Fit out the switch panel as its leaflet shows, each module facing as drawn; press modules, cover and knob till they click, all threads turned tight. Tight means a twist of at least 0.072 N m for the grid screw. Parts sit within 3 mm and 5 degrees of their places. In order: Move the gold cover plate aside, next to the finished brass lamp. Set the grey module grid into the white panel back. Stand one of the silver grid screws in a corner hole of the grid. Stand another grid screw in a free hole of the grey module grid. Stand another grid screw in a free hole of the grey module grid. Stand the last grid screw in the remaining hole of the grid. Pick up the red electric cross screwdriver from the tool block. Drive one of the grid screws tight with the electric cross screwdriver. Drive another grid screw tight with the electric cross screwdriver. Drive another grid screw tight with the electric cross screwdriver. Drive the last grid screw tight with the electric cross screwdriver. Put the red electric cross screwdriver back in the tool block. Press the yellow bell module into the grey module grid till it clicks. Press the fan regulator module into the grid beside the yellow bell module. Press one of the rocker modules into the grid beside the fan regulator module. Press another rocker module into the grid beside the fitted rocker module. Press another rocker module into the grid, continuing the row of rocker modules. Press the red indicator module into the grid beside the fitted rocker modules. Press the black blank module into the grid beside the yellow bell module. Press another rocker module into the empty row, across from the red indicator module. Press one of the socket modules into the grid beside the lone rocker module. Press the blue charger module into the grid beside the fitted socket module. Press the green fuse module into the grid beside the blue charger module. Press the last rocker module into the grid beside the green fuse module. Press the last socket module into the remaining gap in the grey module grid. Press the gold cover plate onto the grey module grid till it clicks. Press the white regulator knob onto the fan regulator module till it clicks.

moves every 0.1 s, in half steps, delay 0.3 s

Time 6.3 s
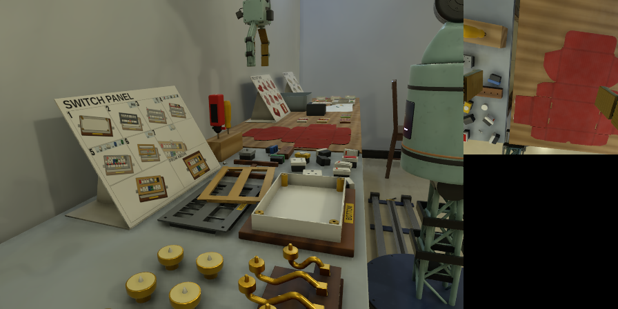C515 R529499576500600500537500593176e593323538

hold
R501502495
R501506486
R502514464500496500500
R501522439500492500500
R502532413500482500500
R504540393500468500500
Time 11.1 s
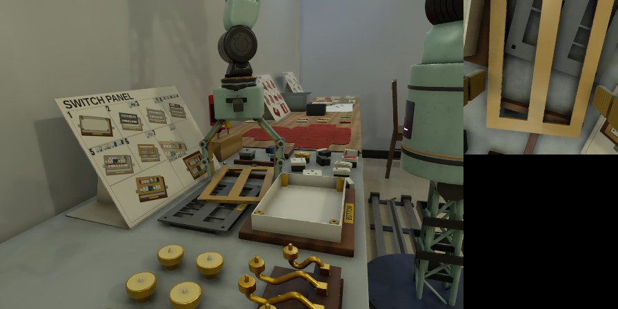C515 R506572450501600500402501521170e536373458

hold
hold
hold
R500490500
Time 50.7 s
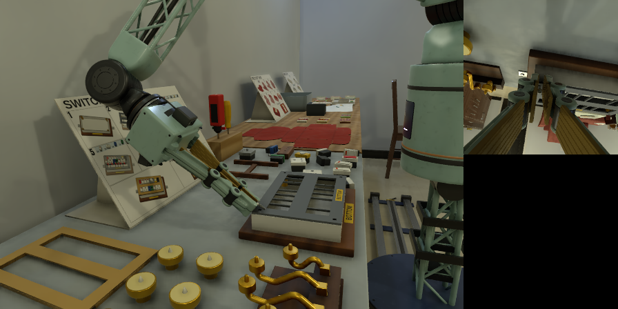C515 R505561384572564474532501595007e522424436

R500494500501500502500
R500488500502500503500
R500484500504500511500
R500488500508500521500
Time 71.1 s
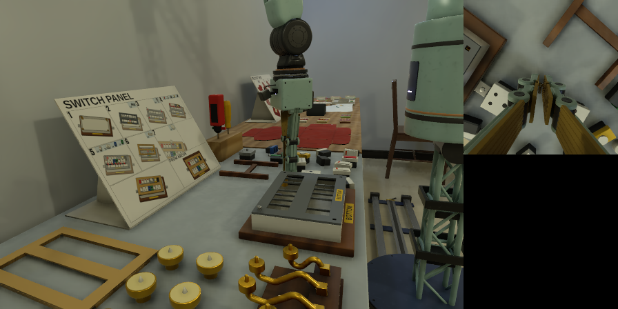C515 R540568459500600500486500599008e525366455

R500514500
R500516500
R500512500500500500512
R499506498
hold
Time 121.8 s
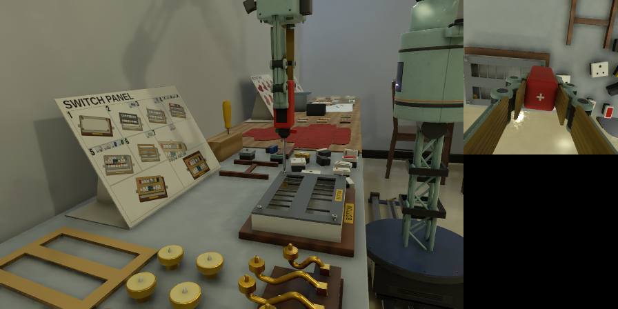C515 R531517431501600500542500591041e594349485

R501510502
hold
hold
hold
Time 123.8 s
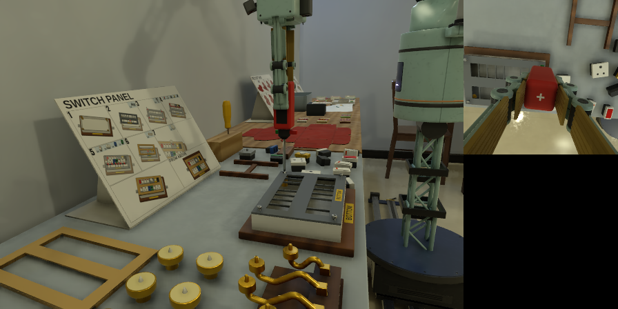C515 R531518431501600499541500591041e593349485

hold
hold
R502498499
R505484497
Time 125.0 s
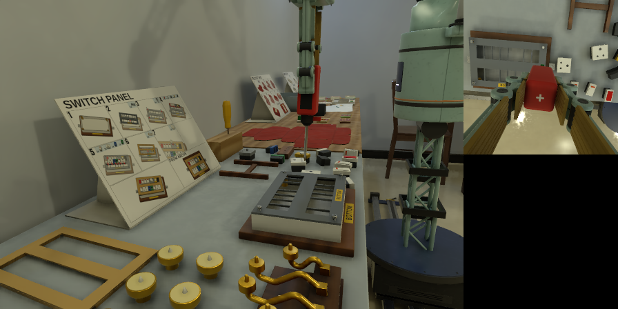C515 R547510425499600499542501591041e605338481

R515520494
R503510498
R500500500
hold
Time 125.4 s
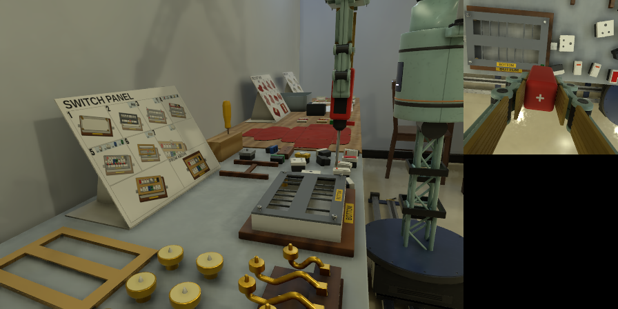C515 R561513420500600500542501591041e612337476

hold
R502502499
R503508498
R503512498
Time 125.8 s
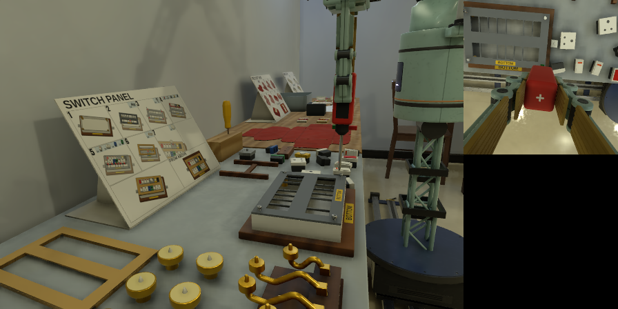C515 R562514419501600499542500591041e611338475

R502510499
R502510499
R500510500
hold
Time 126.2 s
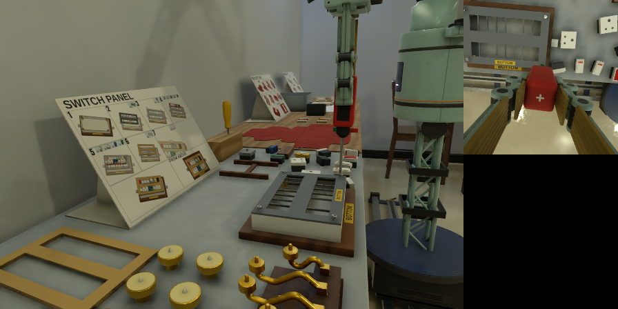C515 R562516419501600499542500591041e611339474

hold
hold
hold
hold
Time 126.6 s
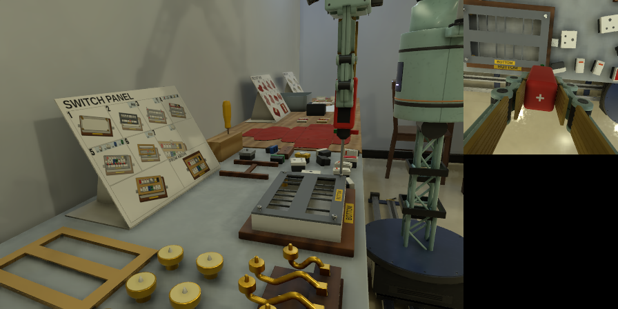C515 R562517419501600499542500591041e611340474

hold
hold
hold
hold
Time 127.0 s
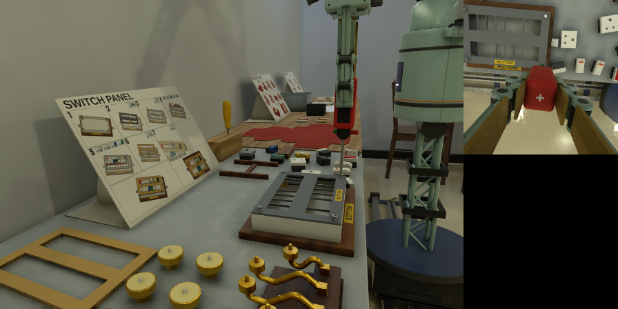C515 R562517419501600499542500591041e611340474

R500508500
R500510500
hold
R501508502
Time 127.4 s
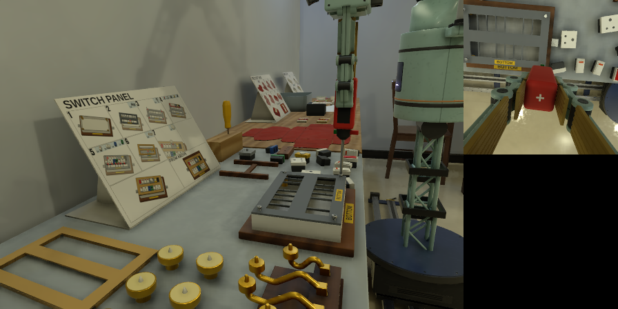C515 R562517419501600499542500591041e611340474

hold
hold
R500508500
hold
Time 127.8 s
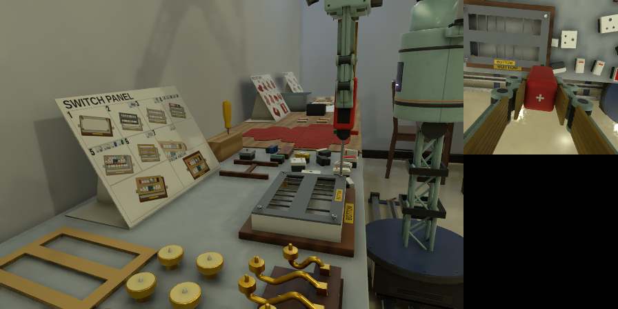C515 R562517419501600499542500591041e611340474

hold
hold
R500508500
hold
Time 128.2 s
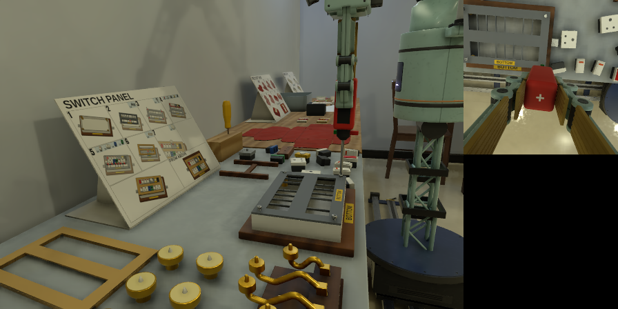C515 R562517419501600499542500591041e611340474

hold
R501510502
R501508502
hold
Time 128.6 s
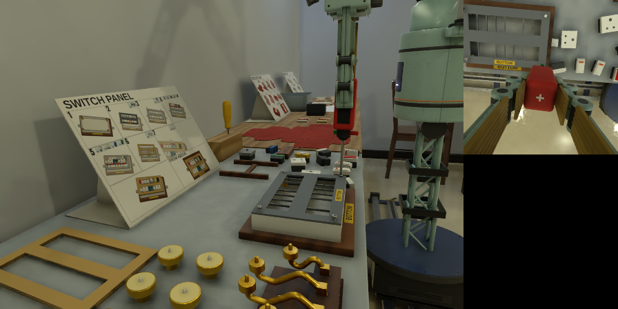C515 R562517419501600500542500591041e611340474

hold
R500510500
hold
hold
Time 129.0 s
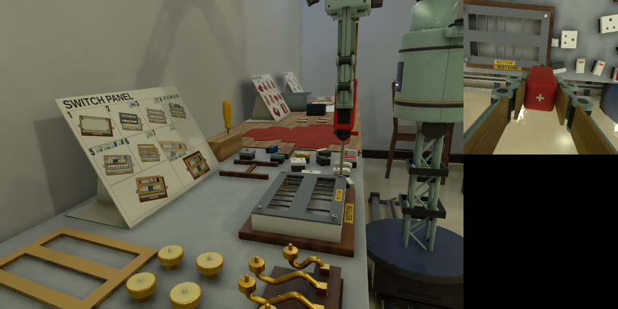C515 R562517419501600499542500591041e611340474

hold
hold
hold
hold
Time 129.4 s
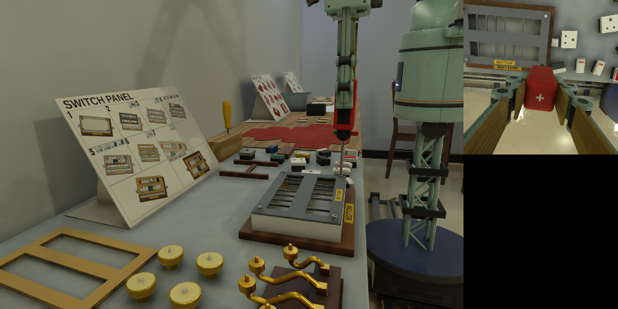C515 R562517419501600499542500591041e611341474

hold
hold
R501510502
hold
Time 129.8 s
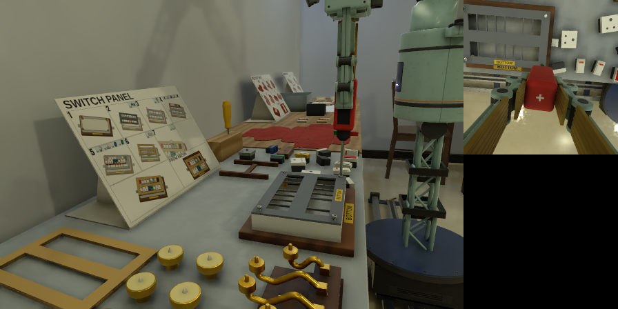C515 R562518419501600499542500591041e611341474

hold
R500508500
hold
R500508500
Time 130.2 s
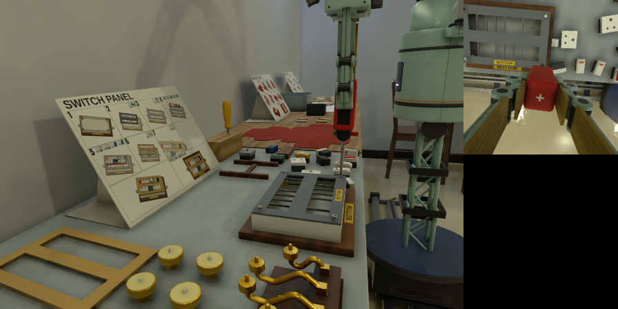C515 R562518419501600499542500591041e611340474

hold
hold
R501510502
hold
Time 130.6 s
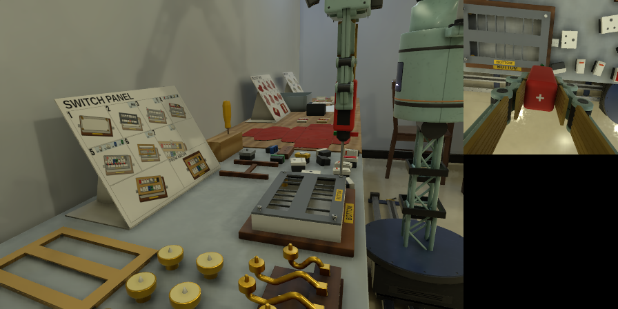C515 R562518419501600499542500591041e611341474

hold
hold
hold
hold
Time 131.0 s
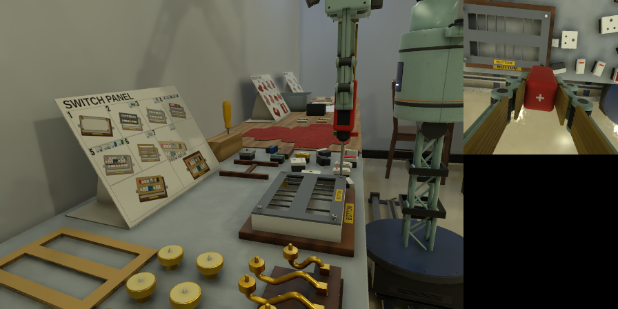C515 R562518419501600499541500591041e611341473

hold
hold
hold
R500508500
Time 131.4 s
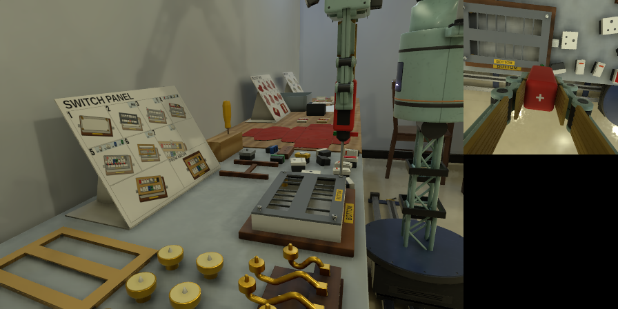C515 R562518419501600500540500592041e610341474

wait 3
R501500502
R499486498
R495462484
R486438464
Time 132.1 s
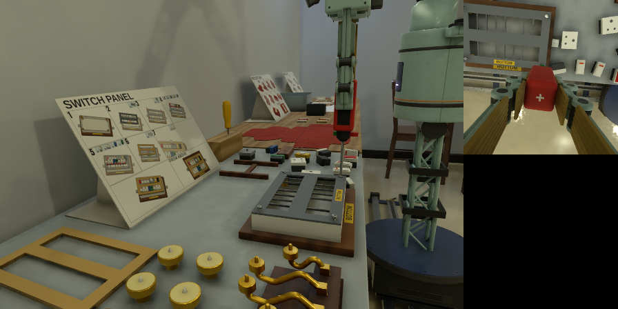C515 R562518419501600500541500591041e611341473

R470426425
R460456401
R450496379
R450502376
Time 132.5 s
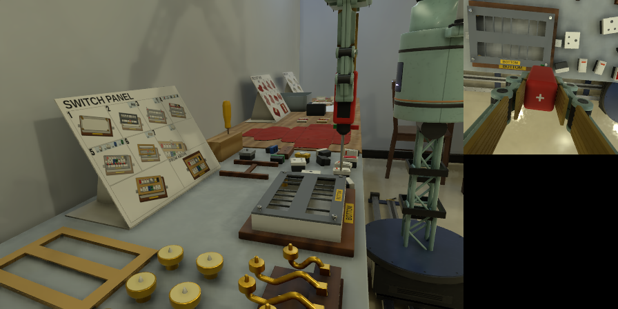C515 R560510414501600500542499591041e612340473

R453498377
R453504381
R459516399
R467528420
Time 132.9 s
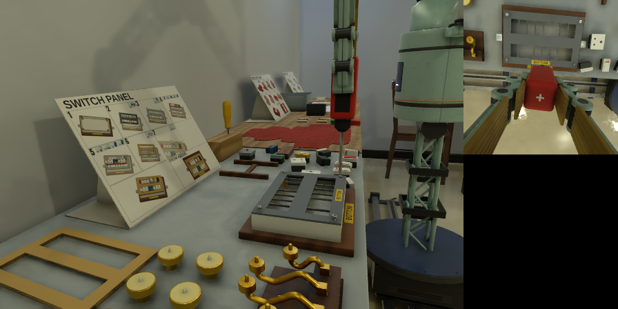C515 R551507389503600502542497591041e610353464

R481532451
R492528479
R498518497
R498512501
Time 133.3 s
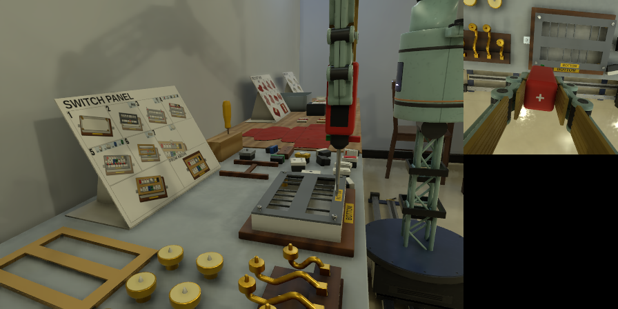C515 R543510370502600501542498591041e608375454

hold
hold
hold
R500500500
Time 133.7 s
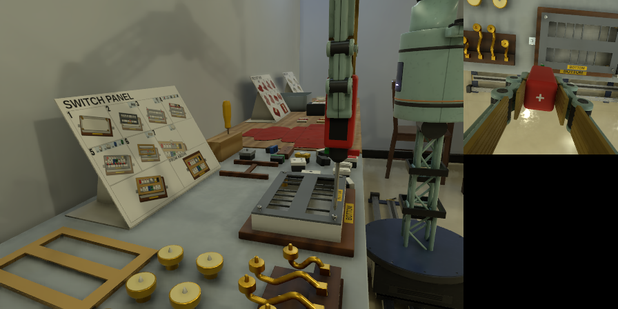C515 R542514368501600499542501591041e607378453

R500506500
R500512500
R498512501
R500508500
R500506500
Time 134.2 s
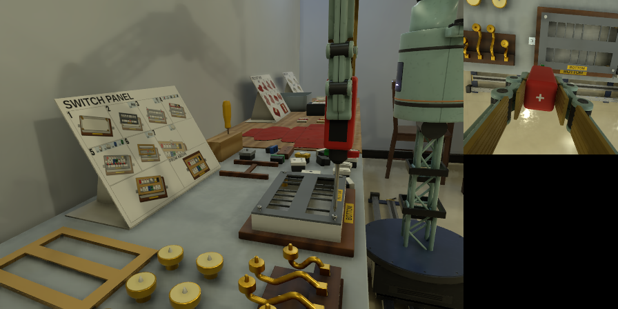C515 R542515368501600499542500591041e607379453

R500508500
R500510500
hold
hold
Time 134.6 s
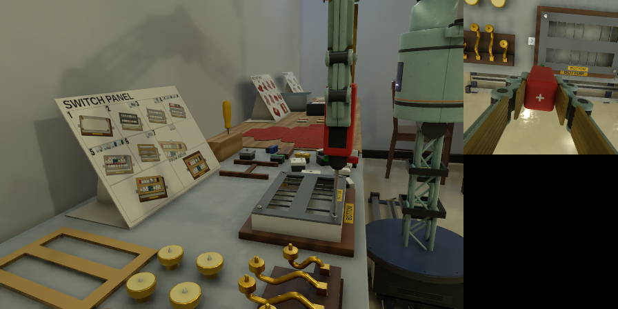C515 R542517368501600499542500591041e607380452

R501512502
hold
hold
R500510500
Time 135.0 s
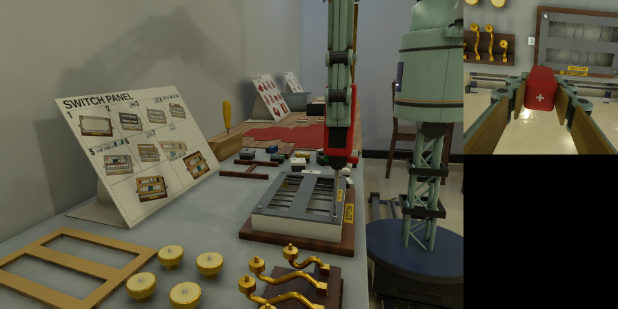C515 R542517368501600499542500591041e607381452

hold
hold
R501510502
R501512502
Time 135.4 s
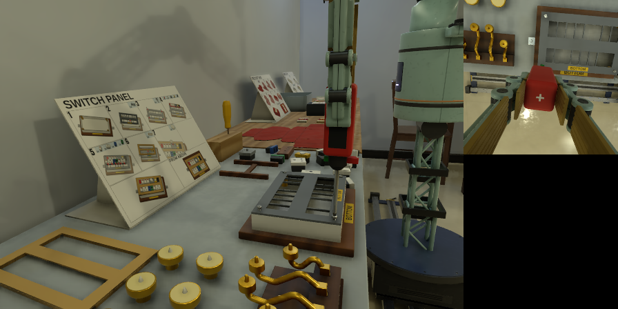C515 R542517368501600499542500591041e607381452

hold
R500510500
hold
hold
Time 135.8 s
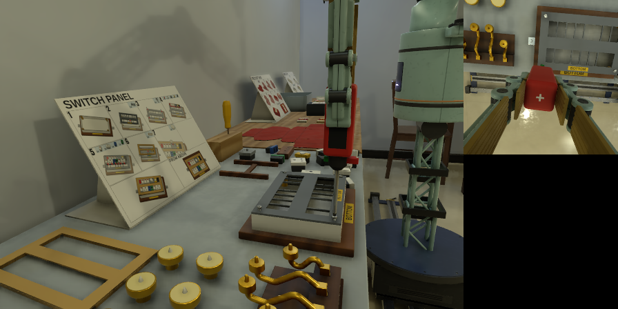C515 R542517368501600499542500591041e607381452

hold
hold
R500510500
hold
